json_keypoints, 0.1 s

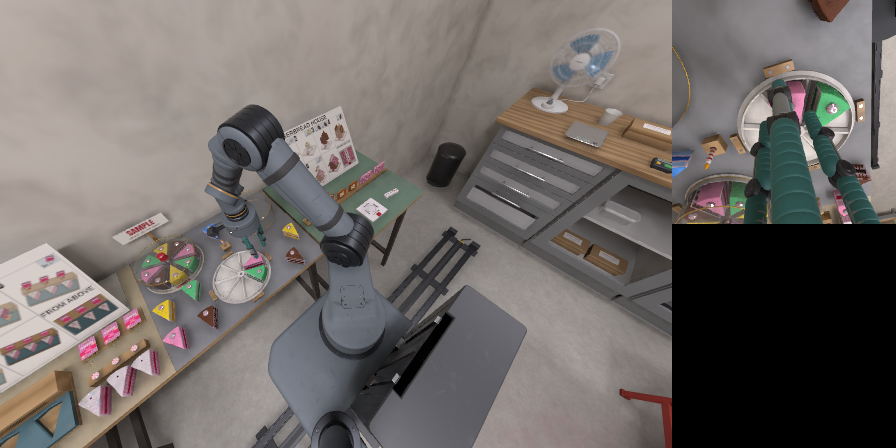R 497 33 94, 1 1 -100, -90 -43 -1, 45. Base. Camera -7 118 801, 43 -42 -80, -70 -72 0
{"arm": {"points": [495.9, 31.9, 214.3, 526.3, 47.0, 94.8, 468.0, 19.2, 93.9]}, "base": [0.0, 0.0, 0.000]}

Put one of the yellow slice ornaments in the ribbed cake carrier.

{"arm": {"points": [503.4, -20.9, 222.0, 543.0, -7.7, 102.4, 465.5, -33.0, 101.7]}, "base": [0.0, -0.1, 0.000]}
